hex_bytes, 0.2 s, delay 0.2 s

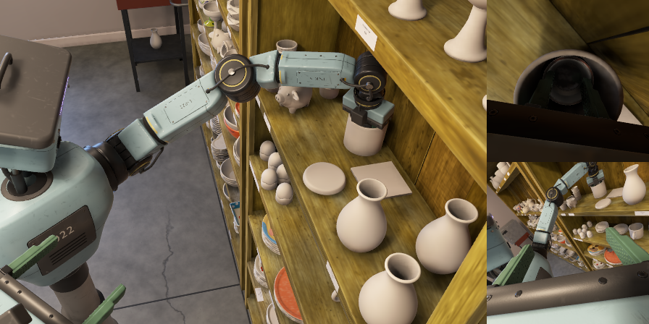R -219 546 352, 45 17 87, 83 26 -48, 110. L 311 752 886, 15 97 16, 72 0 -70, 41. Camera 2237, 0 69 72, 100 0 0

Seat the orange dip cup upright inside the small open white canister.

8008008008008008000007FF7F87F98017FF7FFB91
